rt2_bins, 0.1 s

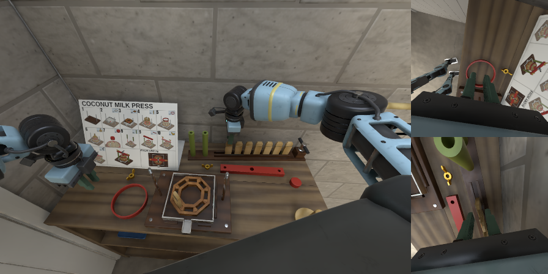R 585 -261 116, 0 0 -100, 96 -29 0, 26. L 479 252 171, -1 2 -100, 94 -35 -1, 18. Base. Head -16 45. Camera 145 -22 618, 68 -19 -71, -27 -96 0

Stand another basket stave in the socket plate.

0 128 128 125 129 128 129 195 128 128 128 128 128 128 214 128 128 128 128 128
